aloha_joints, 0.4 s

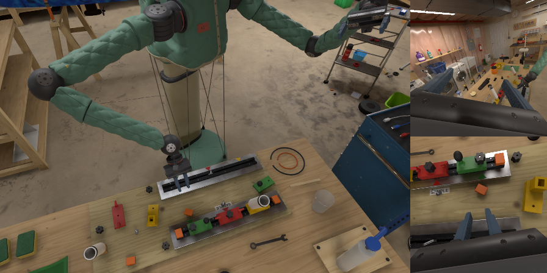R joints 83 88 -119 123 -149 49 80, 581 -557 98, 51 -15 -85, -28 -96 0, 30. L joints 57 29 -23 105 -83 60 -46, 812 67 682, 26 -96 -7, -88 -21 -42, 110. Torso joints 888. Base. Camera 1075 -866 1124, -48 43 -76, 67 74 -1
[1.002, 0.498, -0.407, 1.836, -1.450, 1.040, -0.800, 1.00, 1.454, 1.529, -2.077, 2.154, -2.603, 0.854, 1.398, 0.27, 0.888, 0.000, 0.000, 0.000]

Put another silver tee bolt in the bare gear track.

[1.002, 0.498, -0.407, 1.835, -1.450, 1.040, -0.801, 1.00, 1.427, 1.640, -2.022, 2.015, -2.411, 0.650, 1.046, 0.27, 0.888, 0.000, 0.000, 0.000]
